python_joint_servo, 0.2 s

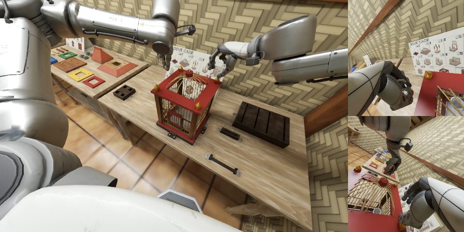R joints 115 61 -113 122 34 -18 86, 617 0 333, 22 26 -94, 61 72 34, 33, tips 14 26 134, 26 75 135, 7 75 135, -11 44 71. L joints 98 67 -83 123 70 -93 109, 635 225 311, 1 0 -100, -84 -54 -1, 17, tips 15 -31 134, 26 -65 136, 7 -64 136, -11 -47 60. Torso joints 670. Base. Camera 129 24 584, 61 20 -77, 31 -95 0
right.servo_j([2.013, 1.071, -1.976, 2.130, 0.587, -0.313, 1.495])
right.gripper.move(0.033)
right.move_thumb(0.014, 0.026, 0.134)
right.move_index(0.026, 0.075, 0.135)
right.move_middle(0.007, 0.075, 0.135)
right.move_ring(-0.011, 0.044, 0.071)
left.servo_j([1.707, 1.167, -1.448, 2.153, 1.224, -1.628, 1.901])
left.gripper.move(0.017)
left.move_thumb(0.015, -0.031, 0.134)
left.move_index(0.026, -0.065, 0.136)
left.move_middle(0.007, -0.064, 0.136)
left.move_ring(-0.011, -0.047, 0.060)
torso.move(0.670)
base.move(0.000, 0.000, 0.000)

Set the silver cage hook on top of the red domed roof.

right.servo_j([2.012, 1.072, -1.975, 2.131, 0.585, -0.314, 1.496])
right.move_index(0.026, 0.076, 0.135)
right.move_middle(0.007, 0.076, 0.135)
left.servo_j([1.786, 1.113, -1.410, 2.167, 1.324, -1.686, 1.935])
left.gripper.move(0.002)
left.move_thumb(0.016, -0.049, 0.129)
left.move_index(0.024, -0.054, 0.132)
left.move_middle(0.007, -0.057, 0.133)
